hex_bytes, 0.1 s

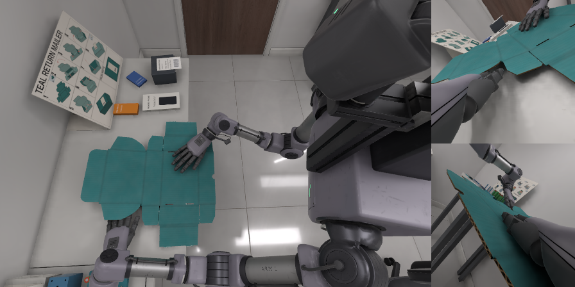R -76 922 318, -37 88 -32, -58 -48 -66, 31, tips 56 103 75, 30 144 96, 5 154 101, -20 145 96, -44 122 85. L -289 883 8, -1 100 8, 19 8 -98, 29, tips 55 -104 74, 30 -143 98, 5 -154 102, -20 -145 98, -44 -123 85. Base. Camera 1667, 3 91 40, 100 -3 0

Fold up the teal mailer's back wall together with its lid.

80E7E77EC85C83C81CD4D8008008008008008008008008008008008007FC7EB811800800800800800800B24800800800800800800800800800800800800800800800800800800
